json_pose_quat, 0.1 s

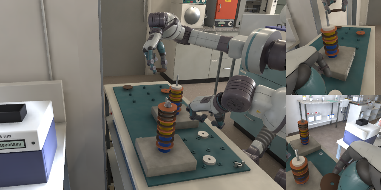R 629 -401 203, -6 41 -91, 99 13 -1, 32, tips 21 21 153, 22 92 155, 9 55 81. L 664 -97 69, -40 -13 -91, -24 97 -4, 30, tips 24 -23 133, 24 -92 135, 8 -55 93. Camera 1363 349 506, -60 -70 -39, -77 64 3
{"right": {"position": [0.629, -0.401, 0.203], "rotation": [0.162, -0.644, -0.735, -0.137], "gripper": 0.032, "thumb": [0.021, 0.021, 0.153], "index": [0.022, 0.092, 0.155], "middle": [0.009, 0.055, 0.081]}, "left": {"position": [0.664, -0.097, 0.069], "rotation": [0.212, 0.112, -0.970, 0.044], "gripper": 0.030, "thumb": [0.024, -0.023, 0.133], "index": [0.024, -0.092, 0.135], "middle": [0.008, -0.055, 0.093]}}

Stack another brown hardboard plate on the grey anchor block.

{"right": {"position": [0.651, -0.355, 0.227], "rotation": [0.161, -0.644, -0.734, -0.143], "gripper": 0.017, "thumb": [0.022, 0.029, 0.152], "index": [0.023, 0.085, 0.154], "middle": [0.009, 0.055, 0.080]}, "left": {"position": [0.662, -0.090, 0.043], "rotation": [0.213, 0.106, -0.970, 0.040], "index": [0.024, -0.093, 0.135]}}
